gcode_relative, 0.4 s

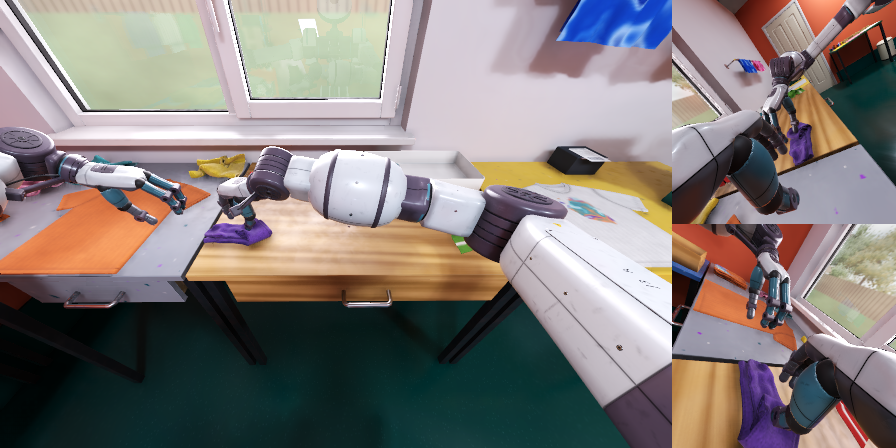R 750 273 805, 14 21 -97, 57 78 25, 42, tips 21 27 153, 30 89 155, 6 89 155. L 724 456 846, 7 -33 -94, -20 92 -34, 60, tips 21 -18 153, 29 -98 155, 5 -98 155. Base. Head 0 42. Camera 266 0 1220, 74 0 -67, 0 -100 0

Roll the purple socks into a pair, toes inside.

T1 G91 G1 X-1.7 Y-1.1 Z19.6
T2 G91 G1 X0.0 Y0.0 Z0.0 A0.0 B0.0 C0.0 S60.5
